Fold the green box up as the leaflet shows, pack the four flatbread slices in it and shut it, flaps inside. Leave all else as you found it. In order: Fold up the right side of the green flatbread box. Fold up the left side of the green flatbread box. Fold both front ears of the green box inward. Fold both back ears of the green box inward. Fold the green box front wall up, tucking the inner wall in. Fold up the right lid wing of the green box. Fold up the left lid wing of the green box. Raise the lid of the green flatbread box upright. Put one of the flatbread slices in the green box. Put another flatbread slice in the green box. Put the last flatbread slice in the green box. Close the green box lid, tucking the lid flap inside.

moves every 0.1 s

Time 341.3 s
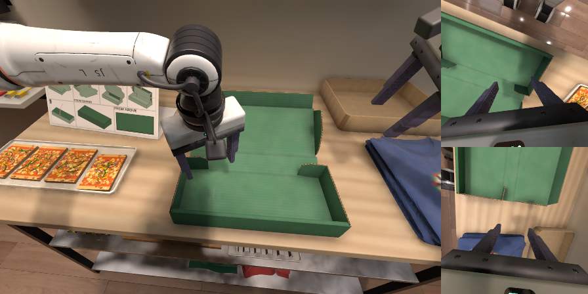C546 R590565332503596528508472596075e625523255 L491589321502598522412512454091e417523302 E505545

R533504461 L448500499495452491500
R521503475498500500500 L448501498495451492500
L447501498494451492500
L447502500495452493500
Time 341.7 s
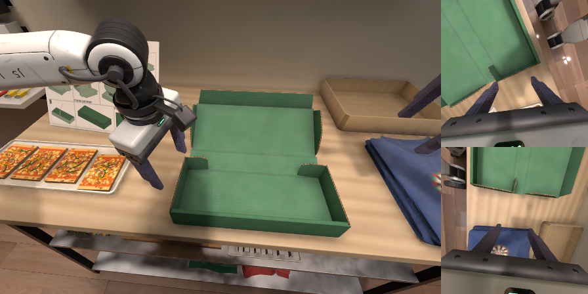C546 R597566323502596526508474596075e630526244 L468589320502599515468515406091e396525293 E505545

L447503501495452494500
L449505505495451495500
L450507510495451496500e474505475
L451510515495451496500e480503478
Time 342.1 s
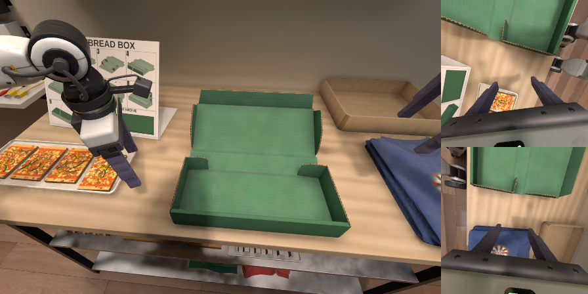C546 R597566323502597526508474596075e630526244 L445592323501600509541507409091e381528281 E505545

L452511518496451497500
L453512519496451498500
L453512520496452499500
L453512520496452500500
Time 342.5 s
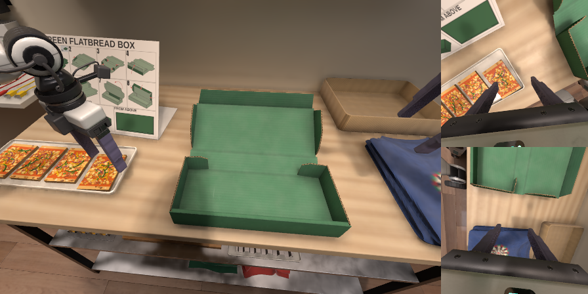C546 R597566323502597526508474596075e630526244 L425597332501600502592500461091e376531274 E505545

L456512518497454500500
L473508511499472501500
L491503504500491501500
hold
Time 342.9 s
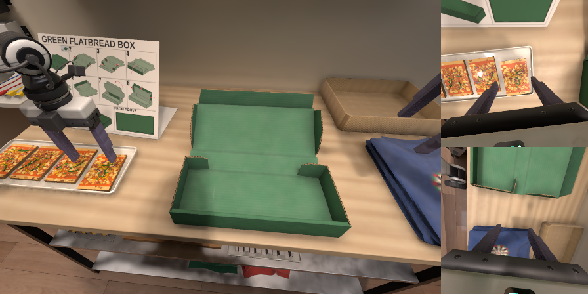C546 R597566323502597526508474596075e630526244 L415599336500600500600500495091e375532273 E505545

hold
hold
L500500500500500500500
R500499499
hold
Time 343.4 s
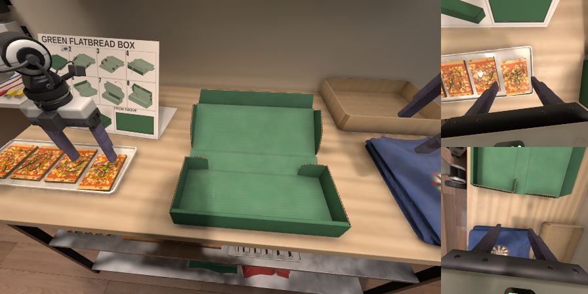C546 R597566323502597526508474596075e630526244 L415599336500600500600500494091e375532273 E505545

R500499499
hold
hold
L501506500500500500478
L502514500500499500500
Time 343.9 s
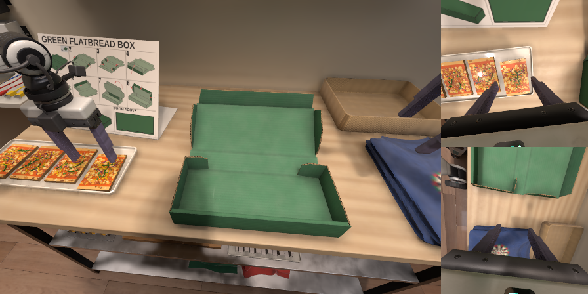C546 R597566323502597526508474596075e630526244 L415600336500600500600500494091e375533273 E505545

L502520499
L503521499500499500481
L502513499
L501505500
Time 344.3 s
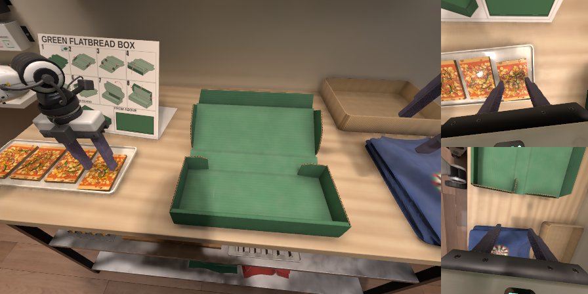C546 R597566323502597526508474596075e630526244 L417608336500600500600500496058e375535274 E505545

L500507500
L499513500e500501500
L497510500e499498498
L495502501500500500512e498498497
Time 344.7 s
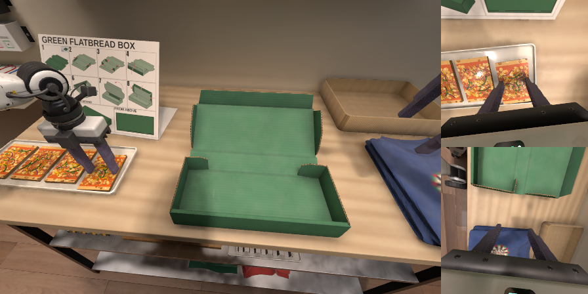C546 R597566323502597526508474596075e630526244 L416612336500600500600500496058e375535274 E505545

L496495500
L498490500500500500534
L501491500
hold
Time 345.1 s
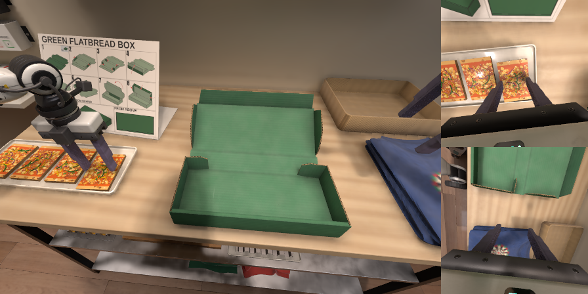C546 R597566323502597526508474596075e630526244 L415609336500600500600500496074e374534273 E505545

L500500500
hold
hold
L500501500
L500506500
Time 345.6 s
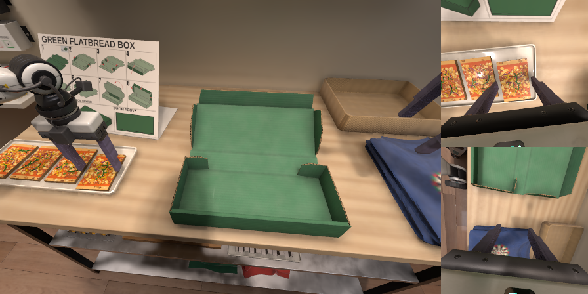C546 R597566323502597526508474596075e630526244 L415609336500600500600500496092e374534273 E505545

L500510500
L500512500
L500510500500500500460
L500506500500500500460
